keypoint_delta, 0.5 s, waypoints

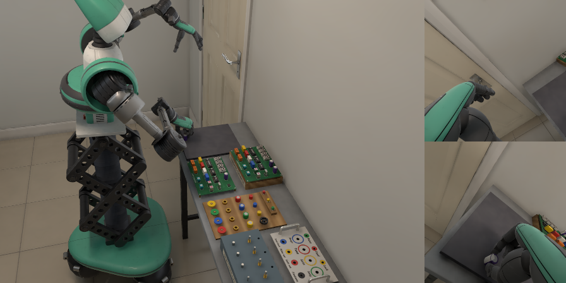R -100 1098 1544, 6 100 2, 96 -6 28, 5, tips 15 31 124, 16 59 125, 6 44 71, -10 40 63, -21 39 57. L -94 729 1718, 0 100 0, -96 0 -27, 96, tips 15 12 123, 21 -106 124, 4 -106 125, -13 -107 122, -28 -104 102. Base. Camera 1119, 1 59 81, 100 -2 0

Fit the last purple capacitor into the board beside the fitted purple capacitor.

R509464486504500501494500498t501513496i501489496m500500495r500501495l501501497 L500500500 B500500500
